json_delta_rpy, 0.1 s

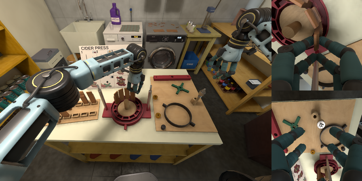R 499 -449 1104, -1 1 -100, -99 15 1, 45, tips 19 -30 131, 19 30 131, -19 30 131, -19 -30 131. L 533 -52 987, -2 2 -100, 80 -60 -3, 2, tips 19 9 131, 19 -9 132, -19 -6 130, -19 5 130. Base. Head -6 48. Camera 133 -11 1427, 67 -7 -74, -11 -99 0

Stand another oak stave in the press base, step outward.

{"left": {"position": {"x": -0.3, "y": -0.5, "z": -3.1}, "grip": 0.00}}
